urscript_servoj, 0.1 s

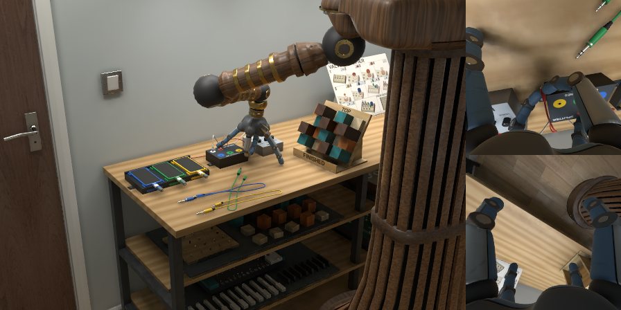R joints 100 83 -89 134 86 -96 -57, 411 -497 283, 0 0 -100, 0 100 0, 195, tips 0 -110 179, 109 0 179, 0 109 179, -109 0 179. L joints 60 70 -111 107 55 -79 15, 618 309 27, 10 11 -99, -75 66 0, 6, tips 0 10 162, 136 0 165, 2 -15 164, -136 0 166. Torso joints 405. Base. Camera -1331 1165 938, 85 -34 -39, -38 -93 -1
servoj([1.7518, 1.4425, -1.5460, 2.3338, 1.4936, -1.6766, -0.9944]) # right
rq_move(0) # right
set_thumb([0.000, -0.110, 0.179]) # right
set_index([0.109, 0.000, 0.179]) # right
set_middle([0.000, 0.109, 0.179]) # right
set_ring([-0.109, 0.000, 0.179]) # right
servoj([1.0446, 1.2166, -1.9318, 1.8696, 0.9660, -1.3873, 0.2544]) # left
rq_move(248) # left
set_thumb([0.000, 0.010, 0.162]) # left
set_index([0.136, 0.000, 0.165]) # left
set_middle([0.002, -0.015, 0.164]) # left
set_ring([-0.136, 0.000, 0.166]) # left
set_torso([0.405])
set_base([0.000, 0.000, 0.0000])

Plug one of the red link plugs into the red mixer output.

servoj([1.0472, 1.2149, -1.9321, 1.8712, 0.9659, -1.3871, 0.2547]) # left
rq_move(255) # left
set_thumb([0.000, 0.008, 0.161]) # left
set_middle([-0.001, -0.010, 0.161]) # left
set_ring([-0.140, 0.000, 0.163]) # left
set_base([0.000, 0.000, -0.0002])
